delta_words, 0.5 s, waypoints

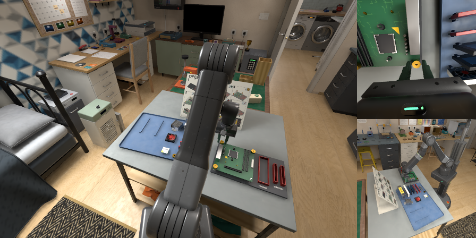R 248 695 612, 0 100 0, -94 0 34, 28. Base. Camera 744, 0 65 76, 100 0 0

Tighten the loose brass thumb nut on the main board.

R right 0 ccw 67 B500500500
